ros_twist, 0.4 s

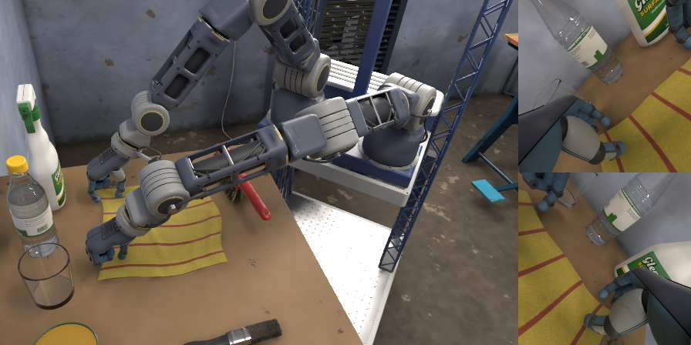R 712 -370 899, 0 0 -100, 75 -66 0, 18, tips 13 18 104, 13 61 106, 5 36 63, -9 34 56. L 843 -258 899, -8 -7 -99, -68 73 0, 18, tips 13 -18 105, 13 -61 105, 5 -36 62, -9 -34 55. Camera 1268 193 1615, -72 -28 -64, -43 90 9

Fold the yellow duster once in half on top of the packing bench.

right_twist: {linear: {x: 0.000, y: 0.000, z: -0.018}, angular: {x: 0.00, y: 0.00, z: 0.00}}
right_gripper: {position: 0.018}
right_thumb: {thumb_x: 0.000, thumb_y: 0.000, thumb_z: 0.000}
right_index: {index_x: 0.000, index_y: 0.000, index_z: 0.000}
right_middle: {middle_x: 0.000, middle_y: 0.000, middle_z: 0.000}
right_ring: {ring_x: 0.000, ring_y: 0.000, ring_z: 0.000}
left_twist: {linear: {x: 0.001, y: 0.000, z: -0.017}, angular: {x: 0.00, y: 0.00, z: 0.00}}
left_gripper: {position: 0.018}
left_thumb: {thumb_x: 0.000, thumb_y: 0.000, thumb_z: 0.000}
left_index: {index_x: 0.000, index_y: 0.000, index_z: 0.000}
left_middle: {middle_x: 0.000, middle_y: 0.000, middle_z: 0.000}
left_ring: {ring_x: 0.000, ring_y: 0.000, ring_z: 0.000}
